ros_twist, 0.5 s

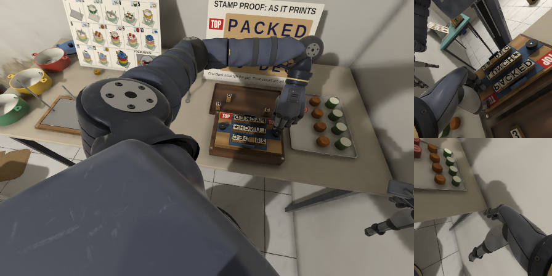R 458 -147 110, 0 0 -100, 100 0 0, 96, tips 15 -12 123, 21 106 124, 4 106 125, -13 107 122, -28 104 102. L 460 200 79, 0 0 -100, 75 67 0, 16, tips 16 -22 124, 16 -63 124, 6 -43 74, -10 -40 65, -21 -39 59. Base. Head 56 60. Camera 87 55 548, 28 41 -87, 83 -56 0

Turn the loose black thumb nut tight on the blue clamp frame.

right_twist: {linear: {x: 0.000, y: 0.000, z: 0.000}, angular: {x: 0.00, y: 0.00, z: 0.00}}
right_gripper: {position: 0.096}
right_thumb: {thumb_x: 0.000, thumb_y: 0.000, thumb_z: 0.000}
right_index: {index_x: 0.000, index_y: 0.000, index_z: 0.000}
right_middle: {middle_x: 0.000, middle_y: 0.000, middle_z: 0.000}
right_ring: {ring_x: 0.000, ring_y: 0.000, ring_z: 0.000}
right_little: {little_x: 0.000, little_y: 0.000, little_z: 0.000}
left_twist: {linear: {x: 0.022, y: -0.011, z: 0.001}, angular: {x: 0.00, y: 0.00, z: 0.00}}
left_gripper: {position: 0.021}
left_thumb: {thumb_x: 0.000, thumb_y: 0.000, thumb_z: 0.000}
left_index: {index_x: -0.001, index_y: -0.021, index_z: 0.002}
left_middle: {middle_x: 0.000, middle_y: 0.000, middle_z: 0.000}
left_ring: {ring_x: 0.000, ring_y: 0.000, ring_z: 0.002}
left_little: {little_x: 0.000, little_y: 0.000, little_z: 0.000}
cmd_vel: {linear: {x: 0.000, y: 0.000}, angular: {z: 0.000}}
head: {pan: 0.00, tilt: 0.00}
